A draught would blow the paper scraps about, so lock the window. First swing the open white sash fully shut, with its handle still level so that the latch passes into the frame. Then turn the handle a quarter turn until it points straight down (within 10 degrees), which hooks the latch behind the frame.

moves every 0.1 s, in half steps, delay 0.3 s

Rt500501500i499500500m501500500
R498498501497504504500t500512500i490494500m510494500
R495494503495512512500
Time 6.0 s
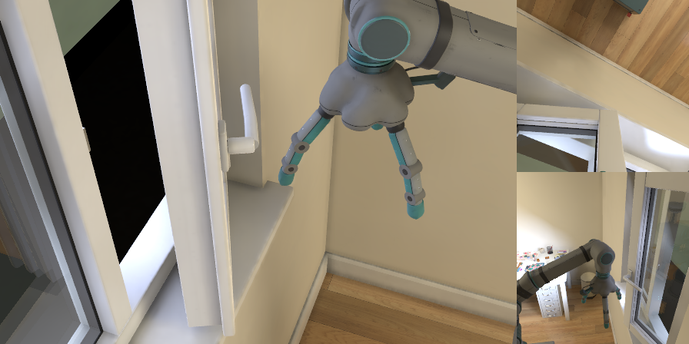C545 R533671423500600500464500407184t500394679i591553679m409553679e628643398

R492490507492518518500t500510499i491495499m509495499
R489488508491522521500t500507499i491495499m509495499
R489488508490524524500t500506500i490494500m510494500
R489488506490524524500t500506500i490494500m510494500
R489486508490524524500t500506500i489494500m511494500
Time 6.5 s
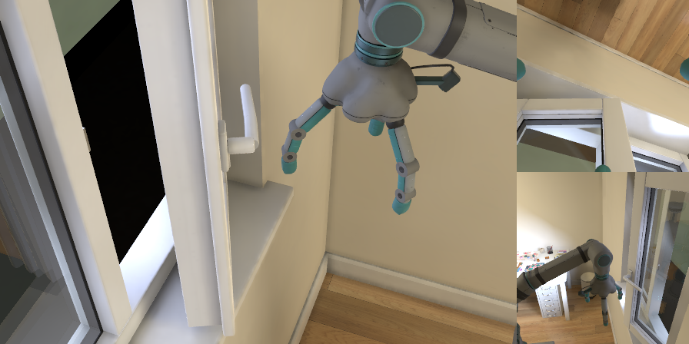C545 R531669424488599495453490412162t500408679i578545679m422545679e633642398

R488488507490524524500t500507500i490494500m510494500
R490488508491524525500t500508500i490494500m510494500
R489488506490524524500t500508500i490494500m510494500
R489488506490524524500t500509500i490494500m510494500
R488490507490524524500t500509500i490494500m510494500
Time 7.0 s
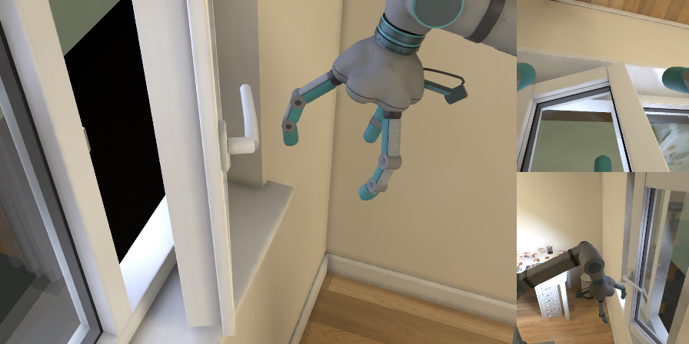C545 R527666426464593492439470427130t500419679i563536679m437536679e644642397

R488488507491524525500t500509500i490494500m510494500
R489488506490524524500t500509500i490494500m510494500
R489488506490524524500t500511500i490494500m510494500
R488490507490524524500t500512500i489494500m511494500
R489490506491524525500t500512500i489494500m511494500
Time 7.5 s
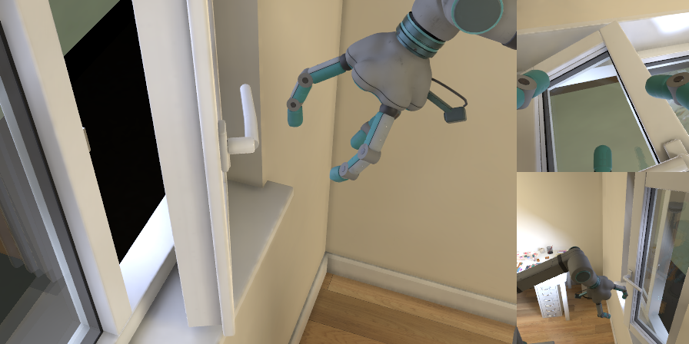C545 R523663428445583493433451444101t500432679i549528679m451528679e653643395

R489490506490524524500t500512500i489494500m511494500
R489490504490524524500t500512500i489494500m511494500
R487490505490524524500t500512500i490494500m510494500
R487490505490524524500t500512500i495497500m505497500
R487490505490524524500t500512500i496498500m504498500
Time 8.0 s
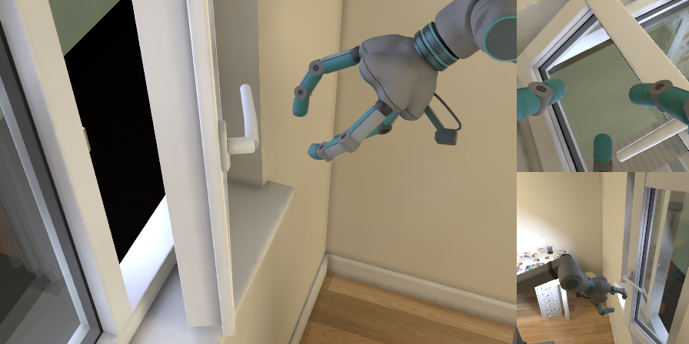C545 R519659430427568501436431466065t500450679i533519679m466519679e664645392

R488490507491524525500i499499500m501499500
R489490506491524525500t500507497i488493495m512493495
R489490504490524524500t500504500i499499500m501499500
R487490505490524524500t500508497i490494495m510494495
R487490505490524524500t500514494i484491491m516491491
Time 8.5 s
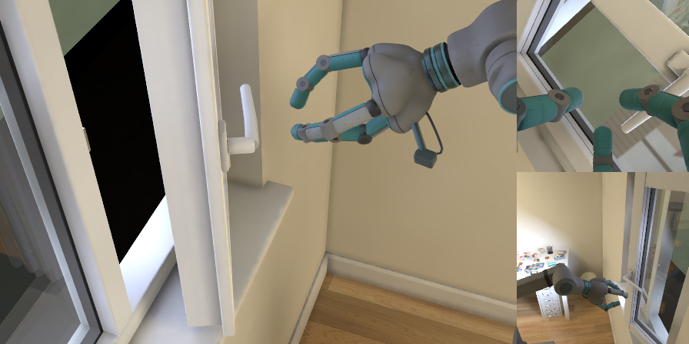C545 R515656432415551514448416487041t500467679i526515679m474515679e673648393

R487490505490524524500t500500501i505503502m496503502
R486492503492522523500i510506505m490506505
R488492502493518520500
R494494501494512515500
hold
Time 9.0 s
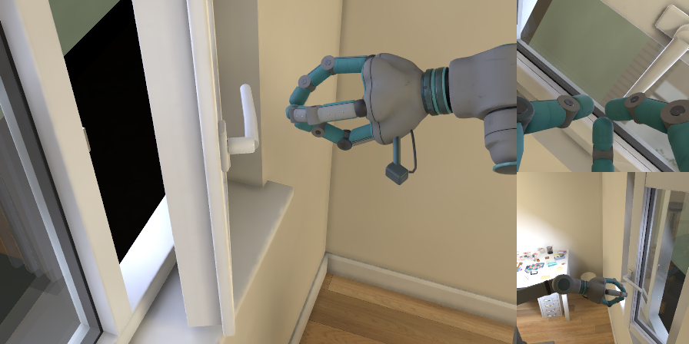C545 R511653433411534530466406505020t500477676i516509675m485509675e678651396

R499500503
hold
hold
R488502500
R478504498
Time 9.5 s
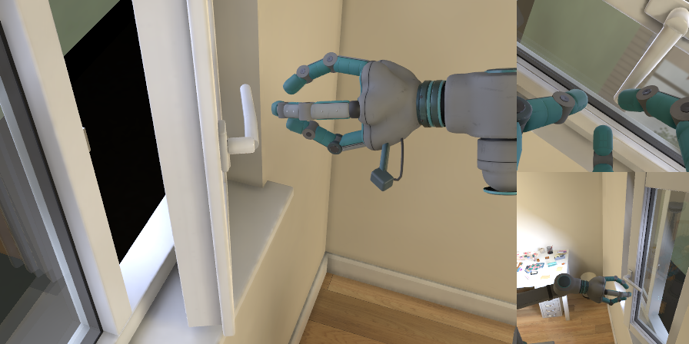C545 R510652434410528535474404510037t500472679i525514679m475514679e678652396

R474502498
R473498497
R467500493
R458500489
R441502489
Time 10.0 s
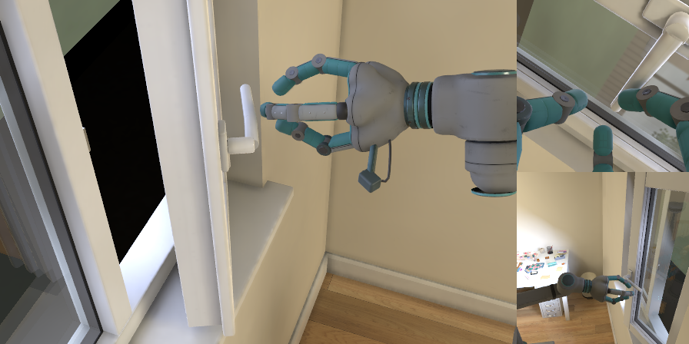C545 R504652433411528535474404510037t500472679i525514679m475514679e674651396

R425502488i505503502
R416504491i506504503
R417502495i507504503
R434502500i509503504
R451500502i508503503
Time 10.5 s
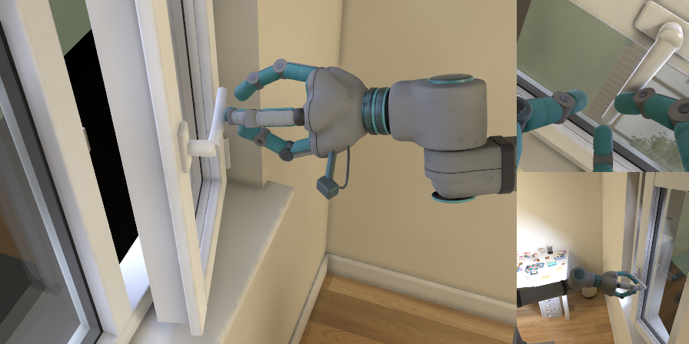C545 R490652430411528535474404510034t500472679i520513677m475514679e663647397

R468498504i505502502
R477498504i503501501
R483498502i500499500
R489500501
R492500502i499500500
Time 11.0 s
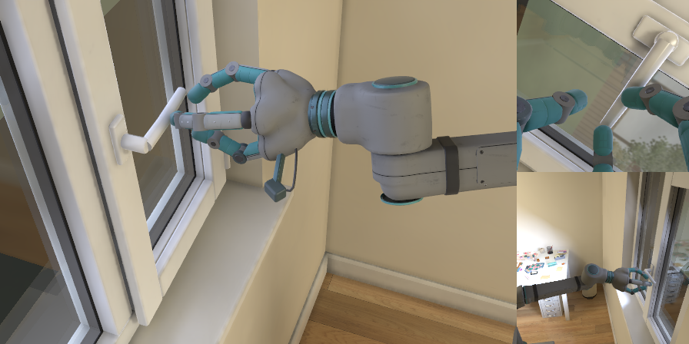C545 R476652430411528535474404510040t500472679i528516680m475514679e647645397

R492502502i499500500
R492502502i499501500
R491504505
R491504505
hold
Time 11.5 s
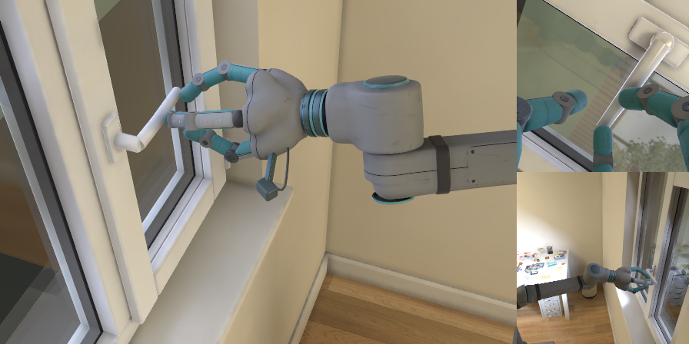C545 R473651430410527534475404510038t500472679i526514679m475514679e644645397

Ri500503501
hold
R493504504i500504502m499502501
R497490504
R500476504m499503501
R494476506i501504502
R485488506497500499500i501501500m500500499
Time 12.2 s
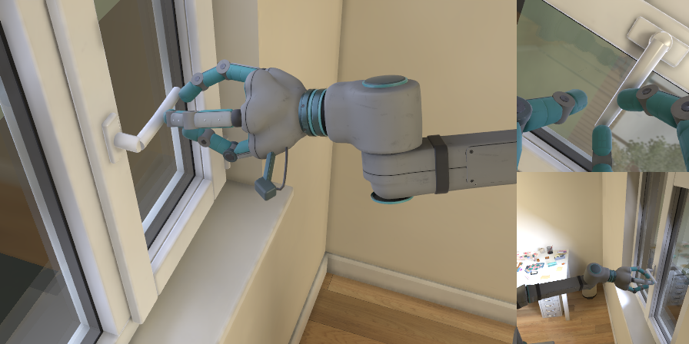C545 R473651430410527535475404510036t500472679i525513678m475513678e644645397

R485512506490504503500i500498499
R492530502481508508500m500499500
R492544498474508510500
R488556495466510509500m500494500
R484568491465510508500i501496499m499488499
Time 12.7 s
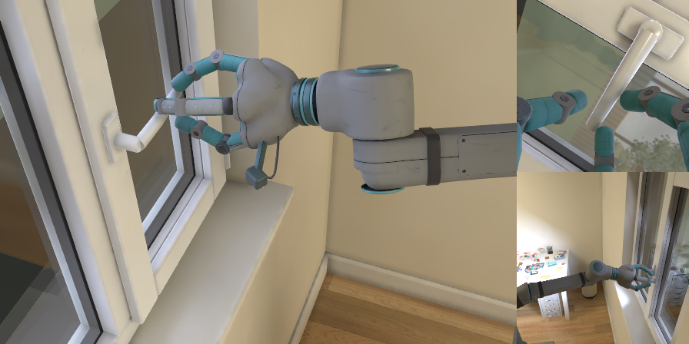C545 R471649432410527535477404515039t500472679i525516679m475518679e641645397

R479580486464510506500i500494499m498481499
R474588482463510504500i499492499m498474498e475520500
R471588477462508502500i501488500m499470498
R471582472462506501500i503485500m501467496
R470574471462508501500i504483501m503466495
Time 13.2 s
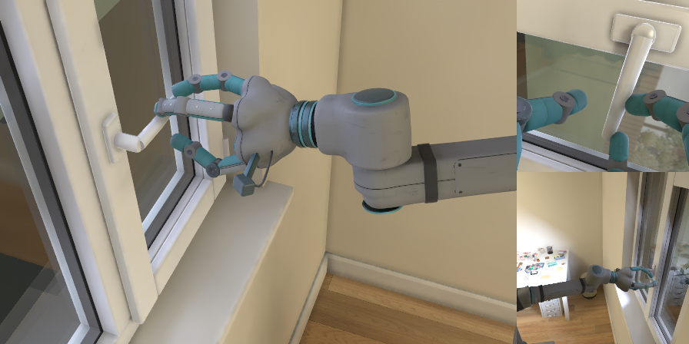C545 R470655429410525536493410544050t500472679i523524678m476536680e641647397

R468570467462508502500i505482501m506466493
R471564463462506502500i506481501m507466492
R472554461461506503500i504480499m508467491
R472548456462506505500i501479497m510469491
R473542455463506504500i498480495m511469490
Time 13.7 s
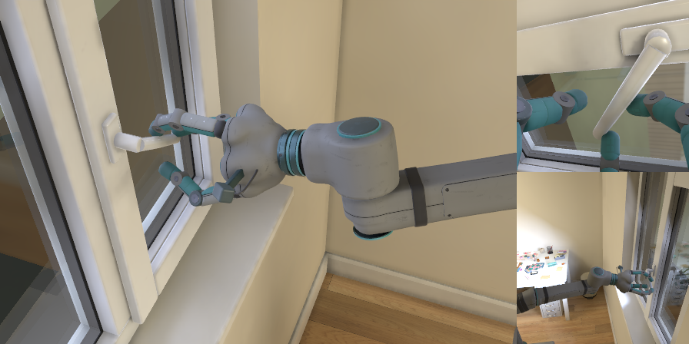C545 R466664424412528537508431572047t500472679i526523681m472525681e637651397

R473534455464506506500i497480495m511468490
R471528452464506508500i495481494m510467489
R473524451464506508500i495482494m511468489
R472518449464506508500i494483493m511469488
R473514451466506509500i494484493m512470488
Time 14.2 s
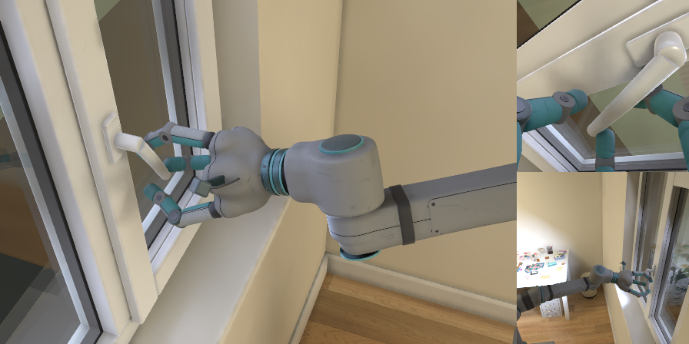C545 R462669419413533537521456587044t500472679i530516681m472518680e632652396

R475510454473504508500i494485494
R477506458479502507500i494486495m513473489
R481506465487500505500m513474489
Ri494486496m513475489
Ri493487496m513475489
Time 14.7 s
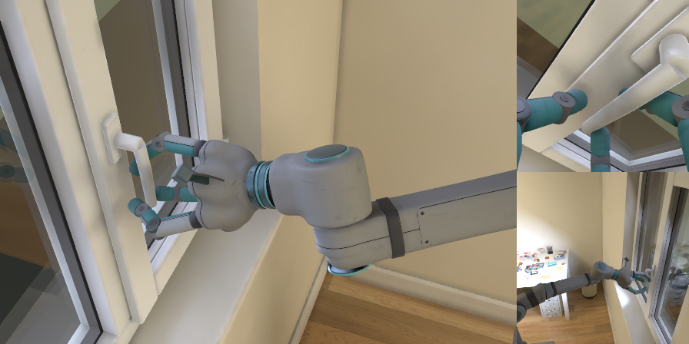C545 R459670413415538536532485593039t500472679i527513678m473512679e627653395

hold
R486504478t500493500i499491496m508479490
R495504496t500481500i511498497m496485492
R505504513t500471500i525507498m482494495
R513500511t500465500i539518499m466505498
R524496498t500469500i535525501m457516501
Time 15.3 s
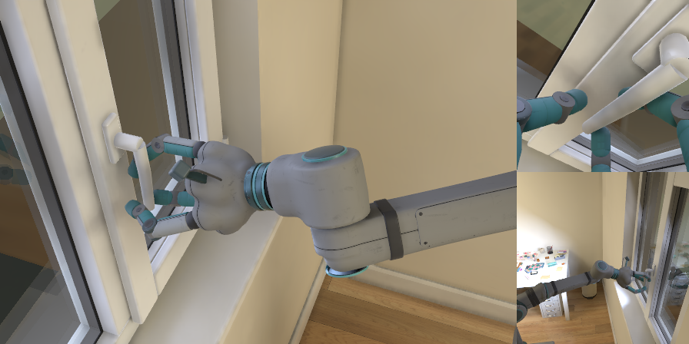C545 R459670412415538535534489593040t500470679i527513678m473513679e626653395

R549490482i520520502m472524504
R577482469i506512501m487521503
R593478465m498514502
R594480464m502510501
R583482468
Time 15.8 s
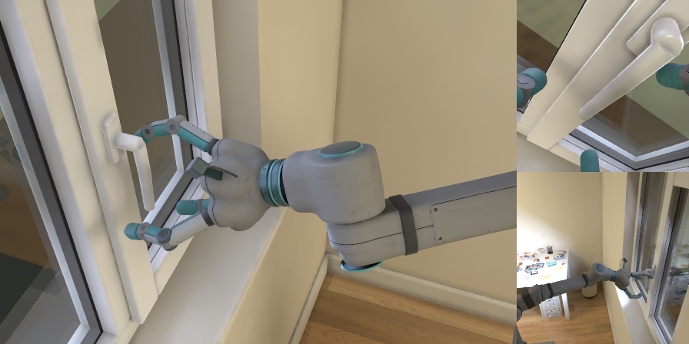C545 R465670412414538534532489594127t500425679i567534678m433521677e633653396

R566486475
R536494487
R511498496
hold
hold
